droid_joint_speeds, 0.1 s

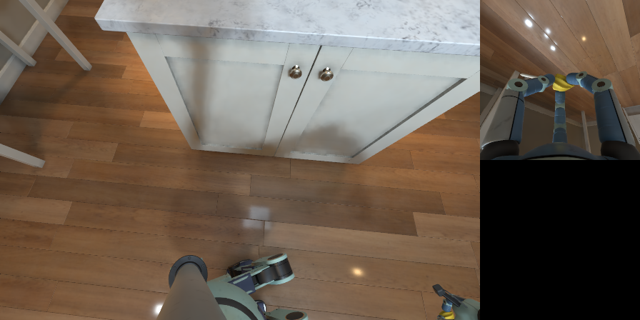R joints 5 45 86 -27 31 20, 582 -118 517, 10 -27 -96, 99 -2 11, 23, tips 0 -18 146, 18 10 146, -17 10 146. Torso joints 9. Base. Head 75 69. Camera 39 264 1230, 9 35 -93, 97 -26 0

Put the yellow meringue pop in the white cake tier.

[0.00, -0.29, 0.07, -0.37, 0.27, 0.97, 0.95, 0.000, 0.000, 0.000, -0.011, -0.001, -0.001, 0.000, 0.000, 0.000, 0.000, 0.000, 0.000, 0.00, 0.00, 0.00]
